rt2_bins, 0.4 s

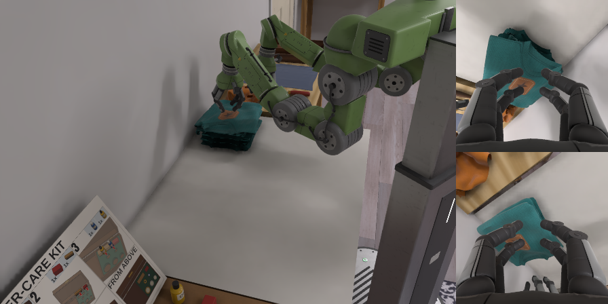R 616 77 161, 6 19 -98, -98 -16 -9, 27, tips 18 -22 147, 18 22 147, -18 22 146, -18 -21 146. L 577 254 175, 20 2 -98, 33 94 9, 28, tips 19 22 147, 18 -22 146, -18 -22 146, -18 22 146. Base. Camera -579 984 916, 70 -43 -57, -56 -83 -5

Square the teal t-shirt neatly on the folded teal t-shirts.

0 134 128 116 121 122 163 198 128 128 128 128 128 128 128 128 128 128 128 128 117 117 114 135 134 91 199 128 128 128 128 128 128 128 128 128 128 128 128 128 128 128
